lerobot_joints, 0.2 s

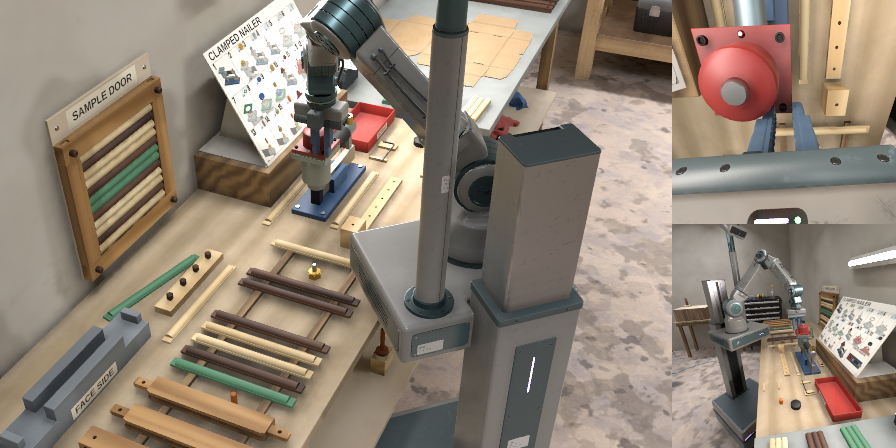R joints -76 38 -63 119 45 51 26, 441 192 191, 0 0 -100, -63 -77 0, 17. Torso joints 533. Base. Camera -1114 655 1179, 77 -24 -59, -31 -95 -1
{"j1.pos": -75.8, "j2.pos": 37.9, "j3.pos": -62.9, "j4.pos": 119.0, "j5.pos": 44.6, "j6.pos": 51.0, "j7.pos": 26.3, "grip.pos": 15, "t1.pos": 533.1, "forward.pos": 0.0, "left.pos": 0.0, "turn_left.pos": 0.0}

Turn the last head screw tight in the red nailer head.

{"j1.pos": -72.3, "j2.pos": 34.0, "j3.pos": -57.3, "j4.pos": 119.4, "j5.pos": 39.5, "j6.pos": 47.8, "j7.pos": 7.1, "grip.pos": 20, "t1.pos": 533.0, "forward.pos": 0.0, "left.pos": 0.0, "turn_left.pos": 0.0}
